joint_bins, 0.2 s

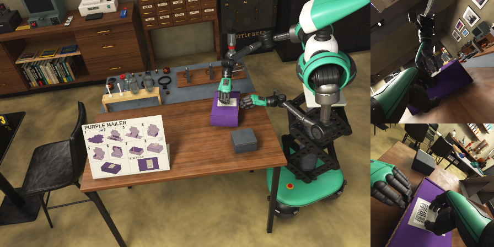R joints 65 33 -73 86 89 -59 -41, 492 -19 891, 0 0 -100, 11 99 0, 31, tips 15 24 125, 21 69 125, 4 70 125, -13 70 122, -28 72 110. L joints -6 15 -55 107 96 56 -92, 394 -17 847, 74 -1 -67, -67 -1 -74, 30, tips 15 -24 124, 22 -69 126, 4 -69 125, -12 -70 122, -28 -72 110. Torso joints 301. Base. Camera 373 1442 2069, 20 -71 -67, -98 -16 -12

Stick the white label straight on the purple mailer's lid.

125 134 127 141 124 130 136 84 128 128 128 128 128 128 128 128 128 128 128 128 128 128 128 128 128 128 128 128 128 128 79 128 128 128 128 128 128 128 128 128 128 128 128 128 128 128 128 128 128 128
